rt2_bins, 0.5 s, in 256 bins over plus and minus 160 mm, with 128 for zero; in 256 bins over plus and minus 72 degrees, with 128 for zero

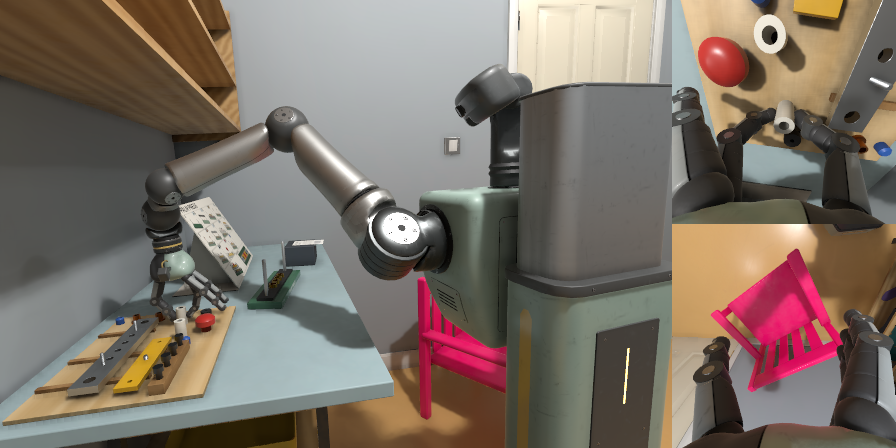R 485 -429 134, 0 0 -100, 0 100 0, 126, tips 0 -75 145, 23 74 147, 0 74 147, -23 74 147. L 323 655 36, -1 -6 -100, 7 100 -6, 17, tips 0 19 145, 23 -94 136, 0 -15 147, -23 -94 136. Base. Camera -491 492 338, 95 -26 -15, -27 -96 -6

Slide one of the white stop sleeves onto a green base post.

0 128 128 128 128 128 128 0 128 128 128 128 128 128 128 128 128 128 128 128 140 116 160 128 128 127 251 128 128 128 128 130 129 128 128 128 128 130 130 128 128 128
